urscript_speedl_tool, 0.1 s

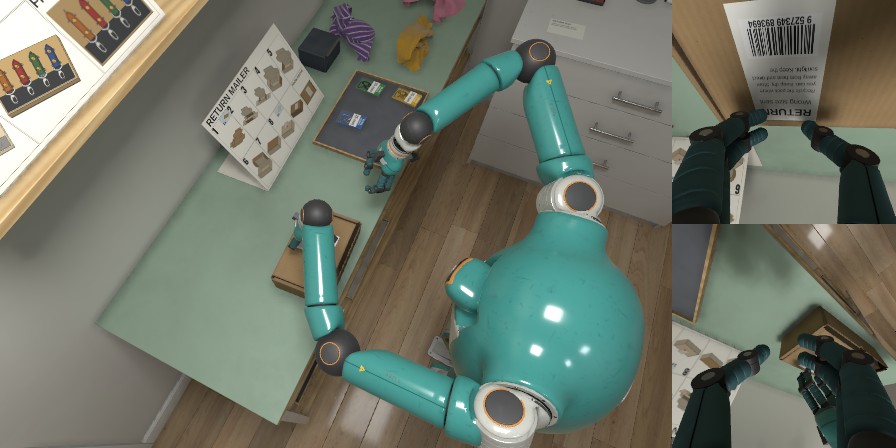R 39 1003 618, -43 91 0, 26 12 -96, 30, tips 0 -24 145, 12 23 146, -12 23 146. L -155 1078 501, -28 92 26, -51 8 -86, 37, tips 0 28 146, 12 -26 146, -12 -26 146. Base. Camera 2032, -5 90 44, 100 5 0

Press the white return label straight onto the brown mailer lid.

speedl(in_tool([0.000, 0.000, 0.000, 0.00, 0.00, 0.00]), a=5) # right
rq_move(194) # right
set_thumb([0.000, 0.000, 0.000]) # right
set_index([0.000, 0.000, 0.000]) # right
set_middle([0.000, 0.000, 0.000]) # right
speedl(in_tool([0.009, 0.050, -0.139, 0.03, -0.01, 0.07]), a=5) # left
rq_move(181) # left
set_thumb([0.000, -0.020, -0.009]) # left
set_index([0.000, 0.000, 0.000]) # left
set_middle([0.000, 0.000, 0.000]) # left
set_base([0.000, 0.000, 0.00])
